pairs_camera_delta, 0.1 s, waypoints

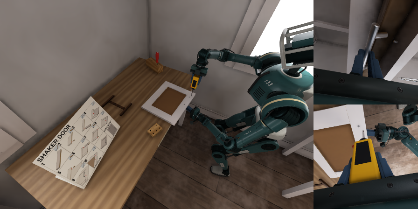R 283 -165 1098, -14 78 61, 87 39 -30, 42. L 247 17 1272, -70 -58 43, 6 -64 -76, 11. Base. Camera 1719, 2 -66 -75

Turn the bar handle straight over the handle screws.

R: position x=-1 y=-1 z=+0 rotation rx=-0.2 ry=+0.0 rz=-0.4 grip=-10 | L: position x=-1 y=-1 z=+0 rotation rx=-0.1 ry=+0.0 rz=-0.7 grip=-11 | base forward=+1 left=+0 turn_left=+0.0
